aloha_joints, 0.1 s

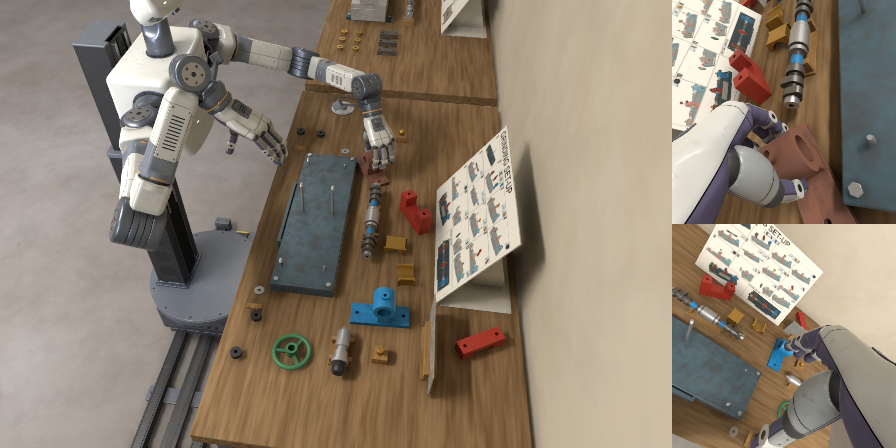R joints 92 72 -34 119 -88 115 -137, 390 -346 389, 0 0 -100, 100 0 0, 96, tips 15 -12 123, 21 106 124, 4 106 125, -13 107 122, -28 104 102. L joints 63 26 -58 82 72 -68 -16, 626 50 58, 0 1 -100, -49 87 0, 40, tips 18 -20 126, 25 -76 126, 5 -76 125, -17 -70 121, -29 -87 110. Torso joints 638. Base. Camera 691 -1220 1145, -10 67 -74, 99 14 0
[1.100, 0.450, -1.013, 1.423, 1.253, -1.193, -0.273, 0.42, 0.018, -0.020, 0.126, 0.025, -0.076, 0.126, 0.005, -0.076, 0.125, -0.017, -0.070, 0.121, -0.029, -0.087, 0.110, 1.610, 1.252, -0.587, 2.086, -1.534, 2.007, -2.390, 1.00, 0.015, -0.012, 0.123, 0.021, 0.106, 0.124, 0.004, 0.106, 0.125, -0.013, 0.107, 0.122, -0.028, 0.104, 0.102, 0.638, 0.000, 0.000, 0.000]

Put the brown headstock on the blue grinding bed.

[1.100, 0.450, -1.014, 1.432, 1.248, -1.192, -0.262, 0.27, 0.021, -0.056, 0.115, 0.023, -0.060, 0.123, 0.005, -0.061, 0.121, -0.015, -0.061, 0.119, -0.028, -0.090, 0.109, 1.609, 1.256, -0.586, 2.087, -1.532, 2.005, -2.391, 1.00, 0.015, -0.012, 0.123, 0.021, 0.106, 0.124, 0.004, 0.106, 0.125, -0.013, 0.107, 0.122, -0.028, 0.104, 0.102, 0.638, 0.000, 0.000, 0.000]
